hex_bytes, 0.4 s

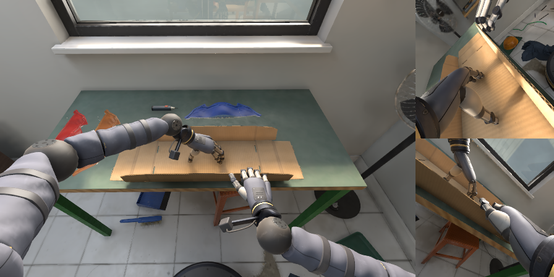R 127 594 268, 0 94 35, -1 -35 94, 0, tips 65 95 80, 23 81 105, 5 87 112, -13 78 105, -32 68 91. L -9 628 413, 3 100 2, -100 3 1, 96, tips 14 13 122, 21 -106 124, 8 -109 124, -13 -107 122, -28 -104 102. Base. Head 0 50. Camera 1422, 0 77 64, 100 0 0

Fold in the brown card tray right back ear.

69F9EE5E87328D3631FFF8008008008008008008017DF7F380080080080080080080080372B80080080009B7F18017F98008008007D481880B800800800800800800800800800800800
